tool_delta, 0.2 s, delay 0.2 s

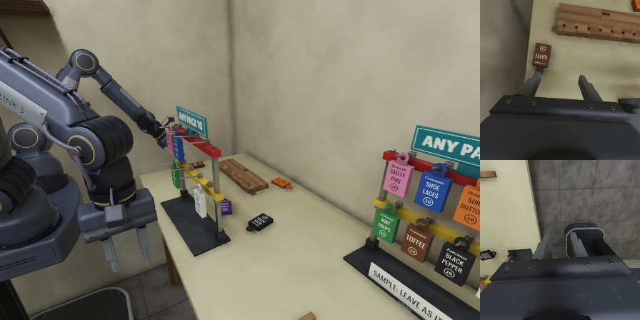R -208 335 355, 0 100 0, -84 0 -54, 40. L -310 435 1177, 55 79 25, 47 -4 -88, 76. Base. Camera 559, -1 38 92, 100 2 0

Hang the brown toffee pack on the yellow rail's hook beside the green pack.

R500500500500500500500 L533445570499488508500 B500500500
